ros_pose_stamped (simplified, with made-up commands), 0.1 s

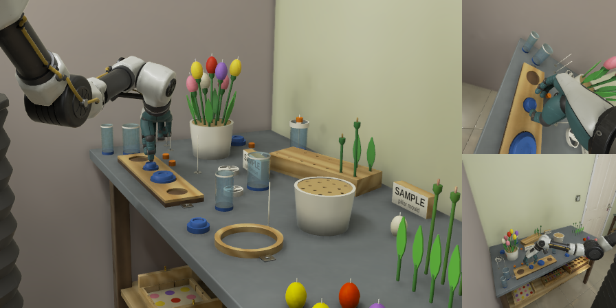R 627 -147 56, 1 0 -100, 87 50 1, 38, tips 16 22 124, 23 75 125, 6 74 125, -10 40 64, -21 39 58. Base. Camera -781 -861 523, 90 32 -29, 34 -94 1
pose: {position: {x: 0.6269, y: -0.1470, z: 0.0565}, orientation: {x: 0.500, y: 0.866, z: 0.001, w: 0.006}}
gripper: {position: 0.0380}
thumb: {thumb_x: 0.0156, thumb_y: 0.0215, thumb_z: 0.1237}
index: {index_x: 0.0231, index_y: 0.0749, index_z: 0.1253}
middle: {middle_x: 0.0061, middle_y: 0.0741, middle_z: 0.1246}
ring: {ring_x: -0.0099, ring_y: 0.0402, ring_z: 0.0637}
little: {little_x: -0.0210, little_y: 0.0389, little_z: 0.0575}
base: {forward: 0.0000, left: 0.0000, turn_left: 0.000}

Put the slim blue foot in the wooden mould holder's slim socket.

pose: {position: {x: 0.6274, y: -0.1469, z: 0.0577}, orientation: {x: 0.500, y: 0.866, z: 0.000, w: 0.005}}
gripper: {position: 0.0464}
thumb: {thumb_x: 0.0151, thumb_y: 0.0160, thumb_z: 0.1241}
index: {index_x: 0.0228, index_y: 0.0779, index_z: 0.1253}
middle: {middle_x: 0.0061, middle_y: 0.0778, middle_z: 0.1251}
ring: {ring_x: -0.0100, ring_y: 0.0403, ring_z: 0.0662}
little: {little_x: -0.0213, little_y: 0.0389, little_z: 0.0599}
base: {forward: 0.0001, left: 0.0000, turn_left: 0.000}
